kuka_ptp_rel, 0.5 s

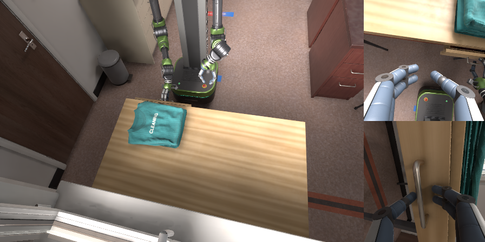R joints -21 3 82 -15 -53 27, 644 -80 706, 96 -1 -27, 27 0 96, 30, tips 0 -24 146, 12 23 146, -12 23 146. L joints 11 17 114 48 -111 100, 579 234 921, 34 -1 -94, 3 -100 2, 24, tips 0 21 145, 12 -20 146, -12 -20 146. Torso joints 534. Base. Camera 1397 365 2022, -41 -19 -89, -20 97 -11

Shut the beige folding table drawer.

R: PTP_REL {A1 0.34, A2 1.46, A3 -1.72, A4 0.16, A5 0.34, A6 -0.32}
R: GRIP(35.7)
R: SET_middle({middle_x 0.0, middle_y -0.4, middle_z 1.3})
